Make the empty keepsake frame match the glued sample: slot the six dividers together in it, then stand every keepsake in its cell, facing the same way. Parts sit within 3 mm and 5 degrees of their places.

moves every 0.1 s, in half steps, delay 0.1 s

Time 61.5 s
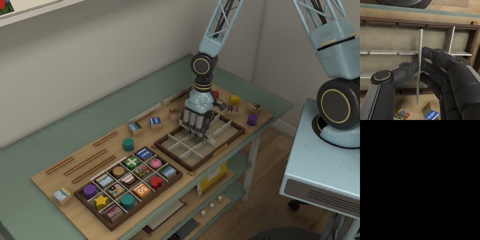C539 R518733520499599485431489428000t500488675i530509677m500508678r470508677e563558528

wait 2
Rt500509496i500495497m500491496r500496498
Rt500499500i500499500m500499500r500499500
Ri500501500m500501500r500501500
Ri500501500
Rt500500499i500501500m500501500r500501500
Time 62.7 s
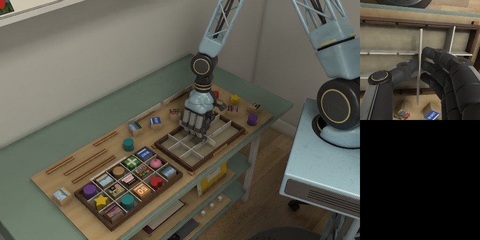C539 R518733520499599485431489428008t500482675i530514678m500514678r470514678e563558528

hold
hold
R502480499
R500460500501500502500
R500450503509502509500
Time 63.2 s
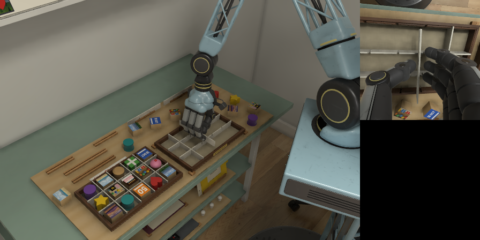C539 R518731520499599485431489428014t500480675i530517678m500518678r470517678e564557528

R498456504517502513500
R497472502
R498488501505500504500
hold
hold
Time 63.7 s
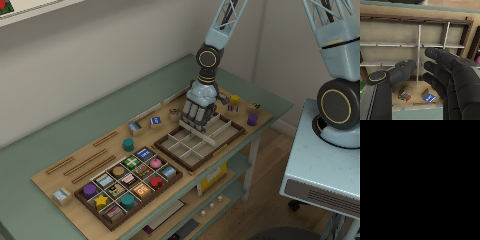C539 R518723522493599493431490428014t500480675i530517678m500518678r470517678e568548518

hold
hold
R499504498
R499508496
R499518496
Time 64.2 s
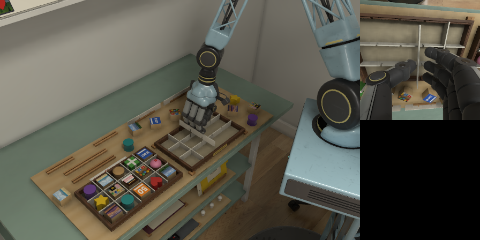C539 R517723521493599493431490428014t500480675i530517678m500518678r470517678e568548518

R500528497
R500534500
R499532498
R500524500
R500516500
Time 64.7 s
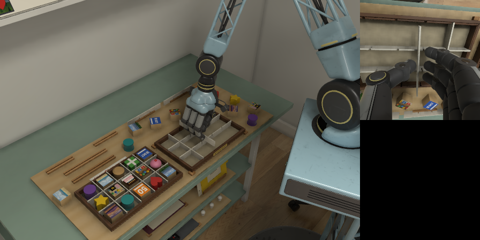C539 R517731520493599493431490428014t500480675i530517678m500518678r470517678e562553520

R500508500
hold
hold
Ri500499500m500498500r500499500
Rt500504500i500496500m500495500r500495500
hold
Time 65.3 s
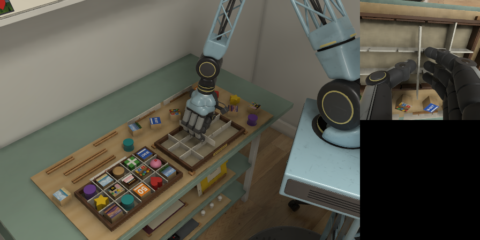C539 R517732520492599493431490428013t500480675i530517678m500517678r470517678e559554521

Ri500495500m500495500r500495500
Rt500504500i500495500m500495500r500495500
Rt500504501i500495500m500495500r500495500
Ri500495500m500495500r500495500
Rt500499500i500499500m500499500r500499500
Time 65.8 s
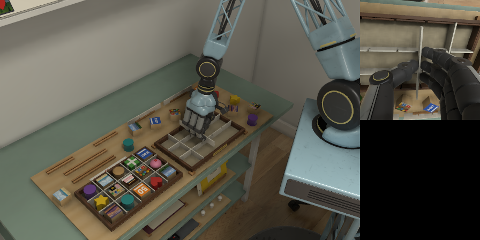C539 R517732520493599493431490428001t500486676i530510678m500510678r470509678e559554521

Rt500507496i500497498m500496498r500497498
Rt500515492i500493496m500493496r500493496
Rt500521489i500490495m500490495r500490495
Ri500491496
Rt500519491
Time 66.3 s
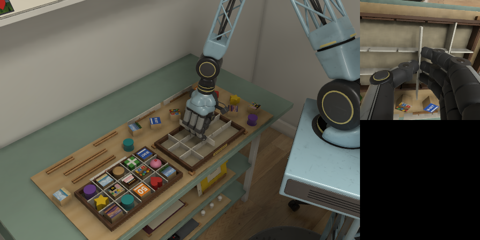C539 R517732520493599493431490428000t500487675i530509677m500508677r470508677e559554521

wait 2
R500496500
R500494500
R500488500
R500486500
hold
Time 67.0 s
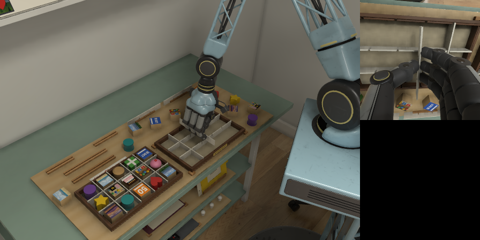C539 R517731521493599493431490428000t500488675i530509677m500508677r470508677e560553520

R500496500
hold
hold
R500494493
R498492487497498500500
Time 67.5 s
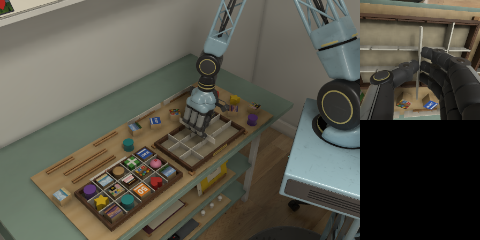C539 R517730521493599493431490428000t500488675i530509677m500508677r470508677e562552520

R497498482495500496500
R498506484494502495500
R499508488495500496500
hold
R500500500
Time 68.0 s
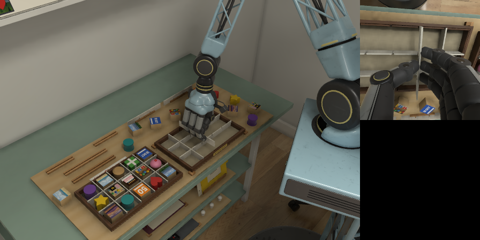C539 R517730517495599490431489428000t500488675i530509677m500508677r470508677e562553521

hold
hold
hold
R500502500
R500506500
R500508500
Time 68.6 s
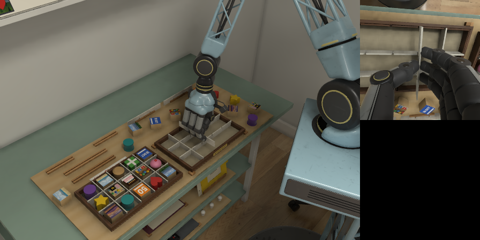C539 R517730517495599489431489428000t500488675i530509677m500508677r470508677e562553522

R500508500500498500500
hold
R499502498
hold
hold
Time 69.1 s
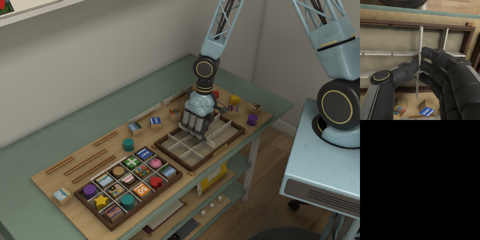C539 R517732517495599489432489428000t500488675i530509677m500508677r470508677e561555522

hold
R502504499
R502508499
R502510499
R500510500
R500506503
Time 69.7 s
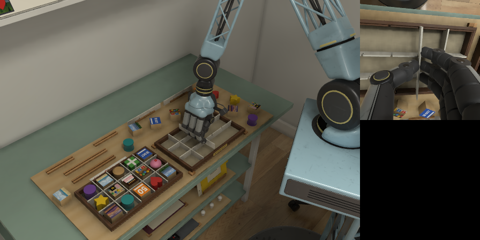C539 R517733516495599489432489428000t500488675i530509677m500508677r470508677e559556523

R498504504501500502500
R500504503
R502506499502500503500
R502508499
R500510497504500502500
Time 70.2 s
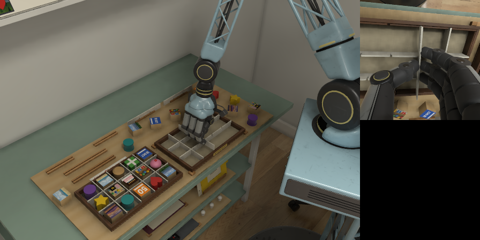C539 R517735517494599490432489428000t500488675i530509677m500508677r470508677e558556523

R502510499504500502500
R502510499
R502510499
R500510500
R500510500
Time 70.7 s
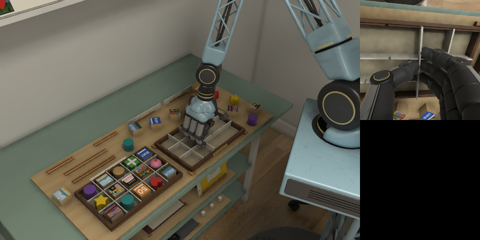C539 R517737517492599492432489427000t500488675i530509677m500508677r470508677e554557521

R500506500
hold
R500500500
hold
hold
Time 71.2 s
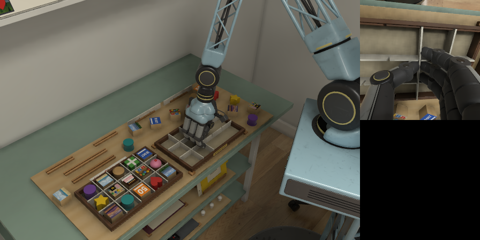C539 R517739517492599492432489427000t500488675i530509677m500508677r470508677e553558521

Rt500510496i500496498m500495498r500495498
Rt500499500i500499500m500499500r500499500
Ri500501500m500501500r500501500
hold
R500500500t500500499i500501500m500501500r500501500
Rt500499500i500501500m500501500r500501500
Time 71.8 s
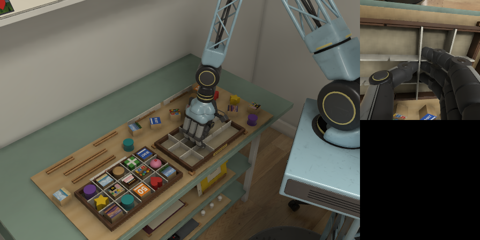C539 R517739517492599492432489427001t500486675i530510677m500510678r470509677e553558521

Rt500496500i500505500m500505500r500505500
Rt500495500i500504500
Rt500496500i500504500r500505500
Ri500503500m500504500r500504500
hold
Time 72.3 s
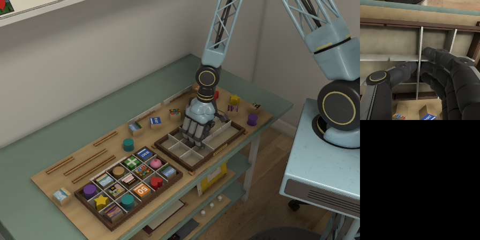C539 R517739517493599492432489427010t500481675i530515677m500514678r470514677e553558521

Rt500500501i500502501r500502501
Rt500500501r500502501
hold
Rm500501500
R500490500
R500470500
R484454512500510500500
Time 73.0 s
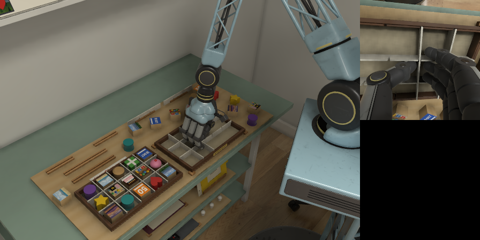C539 R517738517493599492432489427013t500481676i530517678m500517678r470517678e553558521

R455452530500528500500
R428460547500544500500
R415472556500558500500
R410480560500566500500
R408488561500570500500
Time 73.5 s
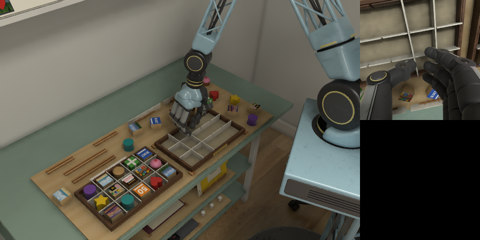C539 R504728525491599495414489450014t500481676i530517678m500518678r470517678e557553518

R406494561500570500500
R407498560500568500500
R407500562503568500500
R408504561503568500500
R407506560503568500500
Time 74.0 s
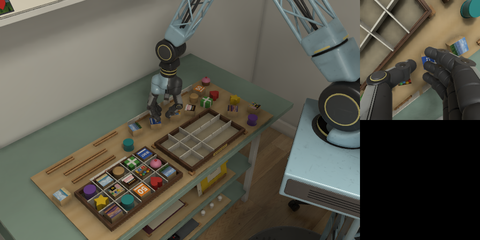C539 R480726541490599500401490510014t500481676i530517678m500518678r470517678e543559513

R412512559502568499500
R423514551503564500500
R441516538503554500500
R465512523501536502500
R485506511501516502500
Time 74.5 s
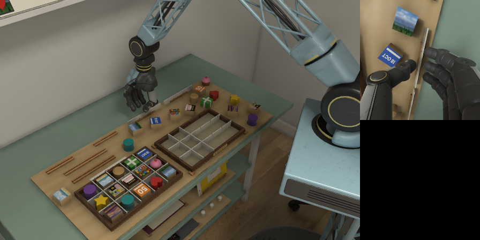C539 R460729554492600506422491562014t500481676i530517678m500518678r470517678e525572506

hold
hold
hold
R508514501503502500500
R514528502
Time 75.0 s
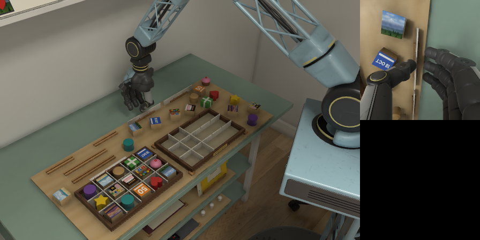C539 R458729556492599507427490568014t500481676i530517678m500518678r470517678e524573505

R513540501
R511542502500502500500
R506534501
R502522499
R500510500
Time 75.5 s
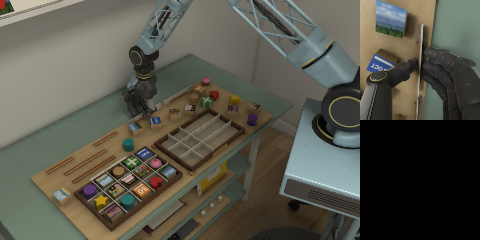C539 R460738556492599508428489569014t500481676i530517678m500518678r470517678e521578507

hold
R500500500
Rt500502500i500498500m500499500r500498500
Rt500505500i500494500m500496500r500494500
hold
Rt500505500i500494500m500496500r500494500
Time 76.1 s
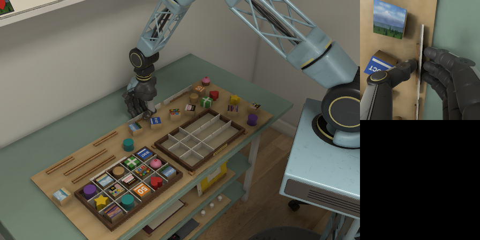C539 R460739556492599508428489569011t500482676i530515678m500517678r470516678e521579507

Rt500505500i500494500m500496500r500494500
Rt500505500m500496500r500495500
Rt500500499i500499499m500496500r500499499
Rt500500499m500496500r500499499
Rt500502499i500497499m500501500r500497499
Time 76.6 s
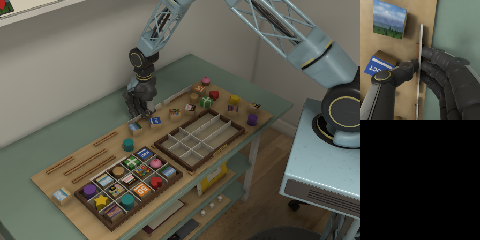C539 R460739556492599508428489569001t500487676i530510679m500511678r470510679e521579507

Rt500511496i500493498m500497498r500493498
Rt500519492i500489496m500493496r500490496
R500496500t500523489i500487495m500490496r500487495
R502482499i500487494r500487494
R505464496i500486494
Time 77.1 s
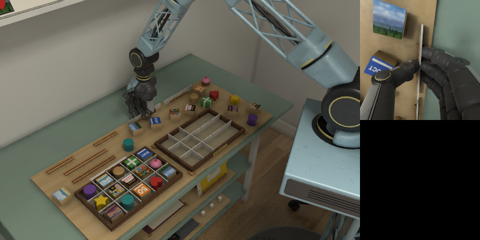C539 R460739556492599508428489569000t500489675i530509679m500510677r470509678e521579507

R523450491
R544446483500496500500
R569458472500482500500
R585474464500464500500
R594486462497448500500
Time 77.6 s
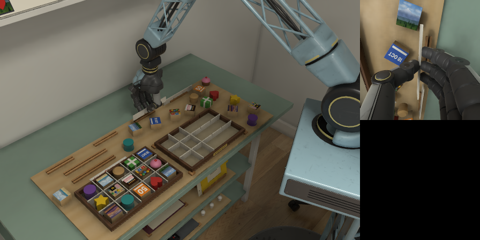C539 R468728553491599508425488565000t500489675i530509678m500509677r470509678e529567504

R595490461497436500500
R595494464497432500500
R594496462496430498500
R594500462496430498500
R594502462496430498500
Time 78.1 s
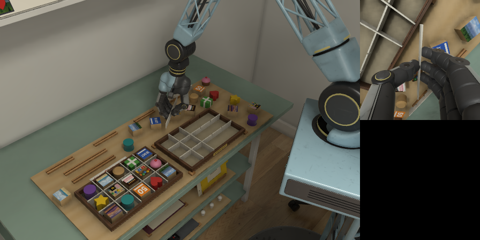C539 R490726544489599503403488522000t500489675i530509678m500509677r470509678e549556514

R592504460494432499500
R592506460494432499500
R592510463496430498500
R584512466497432500500
R566514472497442500500
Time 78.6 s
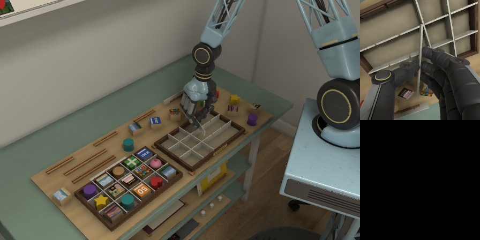C539 R517727532492599493411489456000t500489675i530509678m500509677r470509678e566552523

R548514480499454498500
R525510490499472498500
R508504497499490498500
hold
hold
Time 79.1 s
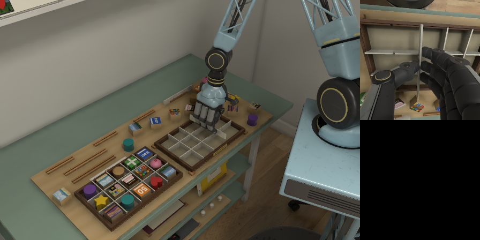C539 R527730528495599490431489428000t500489675i530509678m500509677r470509678e572553528

R496502501498502497500
R495504504496502495500
R497506502
R498506501499500498500
R500502500499500498500
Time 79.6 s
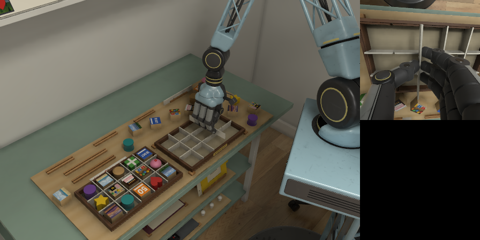C539 R527731529497599488430490429000t500489675i530509678m500509677r470509678e571555529

hold
hold
hold
hold
R500500500501500502500
hold
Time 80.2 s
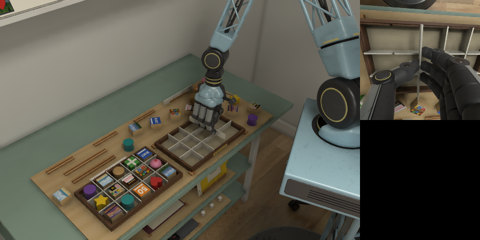C539 R527731529498599488430490429000t500489675i530509678m500509677r470509678e571555530

hold
hold
R500502497
R500506497501498502500
R500510497
R500510500
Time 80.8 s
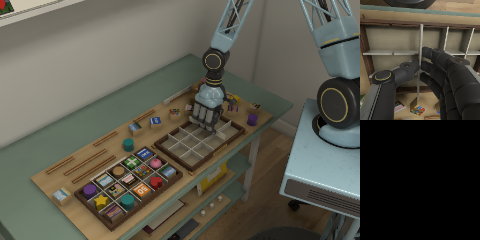C539 R527732528497599489431490429000t500489675i530509678m500509677r470509678e571555530

R500508500t500520490m500490495
R498506501
R498504501501500502500
R498504501502500503500
R502506499502500503500
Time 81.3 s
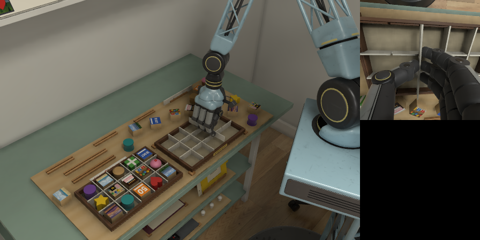C539 R526734528496599489431490428000t500489675i530509678m500509677r470509678e569557530

R502510499502500503500
R502512499
R502510499503500500500
R502510499
R500510500
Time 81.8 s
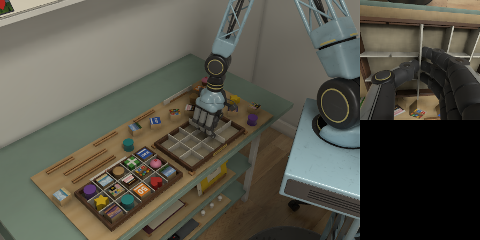C539 R527736528494599491431489428000t500489675i530509678m500509677r470509678e566557530

R500510500
R500506500
R500504500
hold
hold
